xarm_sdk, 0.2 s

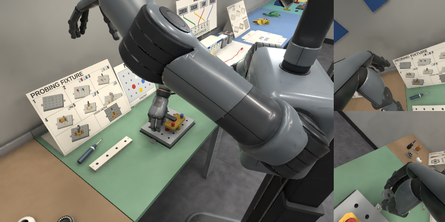R 419 -175 107, 1 1 -100, 21 98 1, 20, tips 16 28 123, 25 65 124, 6 65 124, -13 42 57. L 601 -83 532, 0 0 -100, -100 0 0, 96, tips 17 13 122, 29 -106 123, 6 -107 125, -18 -107 121. Base. Camera 253 535 783, 14 -77 -63, -97 -22 4
right.set_servo_cartesian([418.8, -175.0, 107.4, 179.5, 0.8, 167.9])
right.set_gripper_position(181)
right.move_thumb(15.8, 27.7, 123.0)
right.move_index(25.1, 64.8, 124.3)
right.move_middle(5.6, 64.6, 123.5)
right.move_ring(-13.5, 42.1, 56.9)
left.set_servo_cartesian([600.7, -83.2, 532.4, 179.9, 0.0, -90.0])
left.set_gripper_position(850)
left.move_thumb(16.9, 12.6, 122.0)
left.move_index(29.1, -106.0, 123.5)
left.move_middle(5.6, -106.9, 124.6)
left.move_ring(-18.0, -107.0, 121.0)
base.move(0.0, 0.0, 0.0)

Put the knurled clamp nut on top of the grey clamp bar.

right.set_servo_cartesian([419.0, -236.9, 120.3, 179.9, 0.2, 168.4])
right.set_gripper_position(52)
right.move_thumb(19.4, 53.3, 114.1)
right.move_index(24.2, 50.0, 119.3)
right.move_middle(5.6, 53.7, 119.3)
right.move_ring(-13.3, 41.3, 57.6)
left.set_servo_cartesian([600.6, -83.1, 532.7, 179.9, 0.0, -90.0])
base.move(0.2, -0.1, 0.0)
